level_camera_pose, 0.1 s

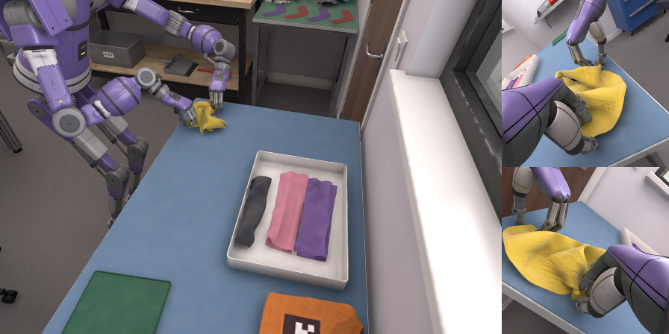R -223 745 1022, 15 99 -3, 97 -15 -18, 12, tips 15 32 124, 21 61 125, 4 58 125, -13 59 122. L -124 745 1153, -1 100 -6, 17 6 98, 26, tips 15 -22 125, 21 -63 126, 4 -64 125, -13 -64 122. Base. Camera 762, 2 69 72, 100 -3 0
R444686506515599497597485482012t500500500i500500500m500500500r500500500 L469686538499600494517506598026t500500500i500500500m500500500r500500500 B500500500

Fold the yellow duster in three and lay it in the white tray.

R445686505515599497597485482003t500504500i500495500m500496500r500495500 L469687537499600493517507598013t500491499i500505500m500505500r500506500
